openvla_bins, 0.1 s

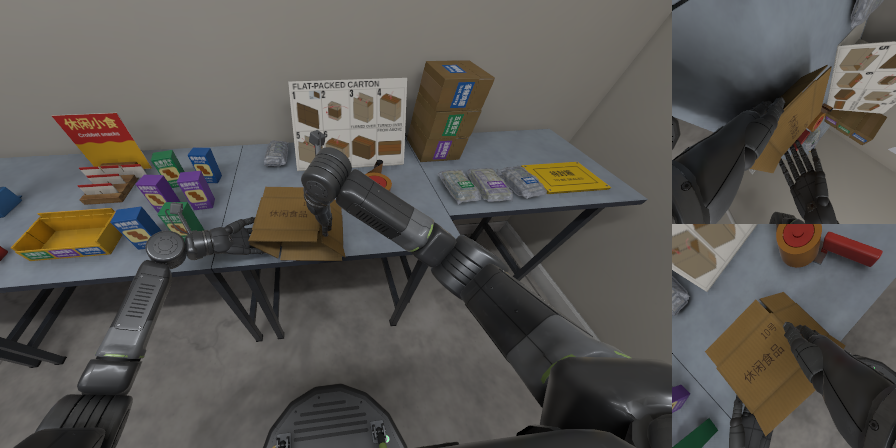R -105 -27 620, -78 28 56, 62 17 77, 31, tips 55 104 74, 26 143 97, 5 155 99, -17 147 95, -40 122 87. L -175 -10 623, 91 -41 -5, -16 -25 -95, 30, tips 55 -104 74, 27 -143 97, 4 -153 102, -17 -144 97, -40 -123 85. Base. Head -6 46. Camera 1373, 1 -66 -75

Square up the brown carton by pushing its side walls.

128 128 128 128 128 128 78 128 128 128 128 128 128 127 127 129 128 128 128 128 128 129 128 128 128 129 130 126 78 128 128 128 128 128 128 128 128 128 128 128 128 128 128 128 128 128 128 128 128
